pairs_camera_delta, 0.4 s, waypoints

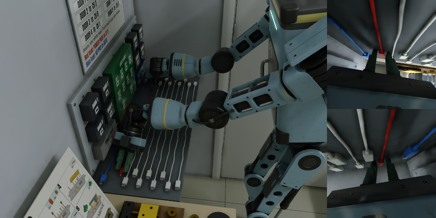R -37 -166 1608, -3 16 99, -99 9 -4, 24. L -151 214 1100, -27 96 -9, 90 22 -37, 22. Base. Camera 1630, -5 -81 -59

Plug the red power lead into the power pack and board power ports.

R: position x=+0 y=+0 z=+0 rotation rx=-0.4 ry=+0.2 rz=-0.2 grip=-24 | L: position x=+0 y=+0 z=+0 rotation rx=+0.0 ry=-0.4 rz=-0.3 grip=-22 | base forward=+0 left=+0 turn_left=+0.0
